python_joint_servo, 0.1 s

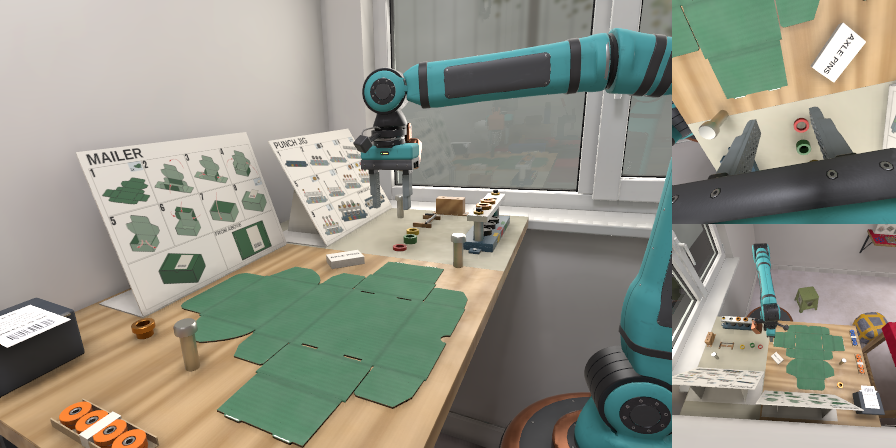R joints -10 -12 105 -1 87 103, 525 81 134, -1 -1 -100, 100 -4 -1, 57. Camera 228 881 331, 46 -85 -27, -89 -46 -7
arm.servo_j([-0.178, -0.208, 1.830, -0.009, 1.527, 1.792])
arm.gripper.move(0.057)

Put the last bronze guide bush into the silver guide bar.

arm.servo_j([-0.296, -0.105, 1.737, 0.000, 1.512, 1.910])
